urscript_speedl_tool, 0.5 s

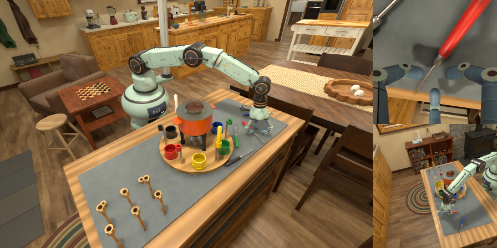R 336 612 702, 5 99 -12, 94 -1 33, 37, tips 0 -27 132, 22 13 132, -23 13 132. Base. Camera 639, -4 61 79, 100 6 0

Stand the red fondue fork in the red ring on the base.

speedl(in_tool([0.138, 0.009, -0.049, 0.02, 0.22, 0.02]), a=5)
rq_move(187)
set_thumb([0.000, 0.000, 0.000])
set_index([0.000, 0.000, 0.000])
set_middle([0.000, 0.000, 0.000])
set_base([0.000, 0.000, 0.000])
